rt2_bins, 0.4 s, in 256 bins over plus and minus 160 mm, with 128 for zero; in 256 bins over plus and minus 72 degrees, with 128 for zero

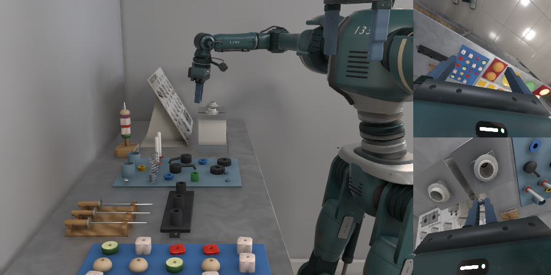R 380 -521 1061, 10 -5 -99, 47 88 0, 13. L 351 347 1294, 0 0 -100, 0 100 0, 110. Base. Camera 763 942 1341, -26 -93 -27, -96 27 0

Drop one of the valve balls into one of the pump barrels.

0 90 84 129 128 127 124 231 128 128 128 128 128 128 0 128 128 128
